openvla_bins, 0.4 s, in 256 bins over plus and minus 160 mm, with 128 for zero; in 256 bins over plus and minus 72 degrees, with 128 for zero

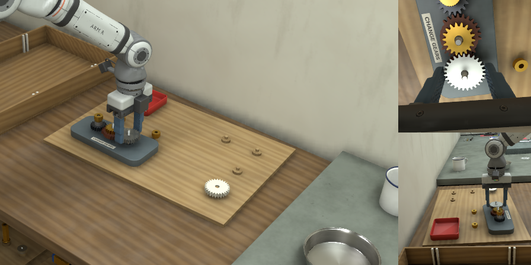R -170 0 1603, -9 83 55, 59 -40 71, 57. Base. Camera 948, 9 -84 -54

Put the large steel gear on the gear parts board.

130 116 120 128 128 128 106 128 128 128
